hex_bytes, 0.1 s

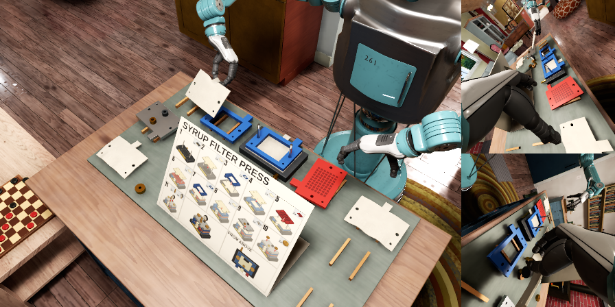R -62 846 950, -34 86 -38, 75 0 -67, 17, tips 16 30 124, 21 63 124, 5 61 126. L 316 798 570, 0 100 0, 90 0 -43, 96, tips 15 16 121, 21 -110 122, 4 -109 123. Base. Camera 1012, -3 79 61, 100 3 0

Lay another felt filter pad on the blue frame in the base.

7E79708197F87937FBFA3800800800800800800800800800800800800800800800000800800800800800800800800800800800800
